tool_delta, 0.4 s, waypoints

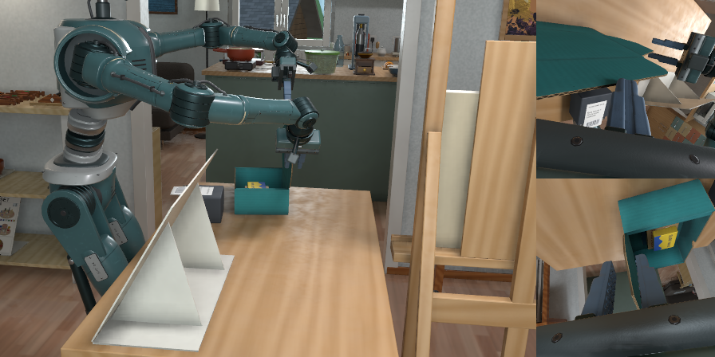R 77 413 1581, -6 77 64, -100 -3 -6, 24. L 64 280 1790, 4 76 -64, 4 -64 -76, 0. Base. Camera 590, 1 28 96, 100 -2 0

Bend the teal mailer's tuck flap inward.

R500500500 L478495506500502498501
